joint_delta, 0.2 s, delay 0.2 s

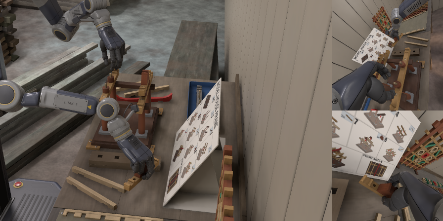R joints 40 45 -60 52 14 -50 41, 634 -363 81, 0 0 -100, 89 -45 1, 17, tips 15 32 124, 24 64 125, 7 64 125, -10 40 60, -21 40 54. L joints 32 32 -58 109 35 -86 -4, 451 48 254, 0 0 -100, -71 71 0, 38, tips 15 -20 125, 24 -73 125, 6 -73 126, -10 -41 66, -22 -40 59. Torso joints 703. Base. Camera 811 -1498 1026, -8 85 -52, 99 11 3

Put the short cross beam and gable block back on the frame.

R597482493745535331418485t501514495i499492498m500492497r500501497l500500498 L632487541506588456353499t500500500i500500500m500500500r500501500l501501501 B500500500
